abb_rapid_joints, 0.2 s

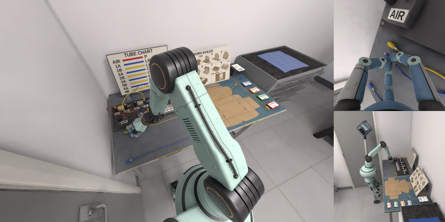R joints -15 44 118 103 42 18, 433 297 36, 13 73 -67, -12 -66 -74, 0, tips 0 -4 140, 10 2 143, -10 3 143. Torso joints 315. Base. Head -20 53. Camera 38 185 709, 56 -21 -80, -34 -94 0
MoveAbsJ [-15.4,44.2,117.6,102.7,42.1,17.6], vmax, fine, tool0;
g_MoveTo 0.2;
Set_thumb [0.0,-3.7,140.0];
Set_index [10.4,2.3,143.3];
Set_middle [-9.6,2.8,143.2];
Set_torso [315.1];
Set_base [0.0,0.0,0.0];
Set_head [-20.1,53.1];

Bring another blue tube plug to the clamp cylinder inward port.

MoveAbsJ [-15.4,42.5,118.0,101.1,41.8,19.7], vmax, fine, tool0;
g_MoveTo 28.4;
Set_thumb [0.0,15.0,125.6];
Set_index [-22.1,-13.0,113.5];
Set_middle [22.6,-12.5,113.5];
